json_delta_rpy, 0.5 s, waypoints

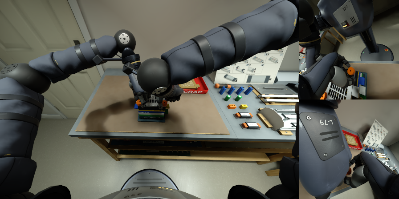R 398 -61 149, 0 0 -100, 80 -60 0, 21, tips 15 22 124, 15 72 125, 7 43 73, -10 40 66, -21 38 58. L 404 41 149, 0 1 -100, 84 54 1, 22, tips 15 -21 124, 15 -72 125, 7 -43 73, -10 -39 64, -21 -39 59. Base. Head 0 48. Camera 130 0 466, 67 0 -74, 0 -100 0

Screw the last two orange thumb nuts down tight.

{"right": {"position": {"x": -0.1, "y": -0.9, "z": 1.4}, "rotation": {"roll": -0.2, "pitch": -0.2, "yaw": 60.6}, "thumb": {"thumb_x": -0.3, "thumb_y": 0.1, "thumb_z": 0.0}, "index": {"index_x": -0.1, "index_y": -0.1, "index_z": 0.0}, "middle": {"middle_x": 0.0, "middle_y": 0.4, "middle_z": 0.0}, "ring": {"ring_x": -0.1, "ring_y": -0.1, "ring_z": 0.7}, "little": {"little_x": 0.0, "little_y": 1.0, "little_z": 1.7}}, "left": {"position": {"x": -1.2, "y": 0.3, "z": 0.5}, "rotation": {"roll": -0.1, "pitch": 0.1, "yaw": 60.7}, "grip": 0.22, "thumb": {"thumb_x": -0.1, "thumb_y": 0.6, "thumb_z": 0.0}, "index": {"index_x": 0.9, "index_y": -0.1, "index_z": 0.0}, "middle": {"middle_x": 0.0, "middle_y": -0.2, "middle_z": 1.2}, "ring": {"ring_x": -0.1, "ring_y": 0.0, "ring_z": 0.3}, "little": {"little_x": 0.1, "little_y": -0.5, "little_z": -0.3}}, "base": {"forward": -0.1, "left": 0.0, "turn_left": -0.1}}
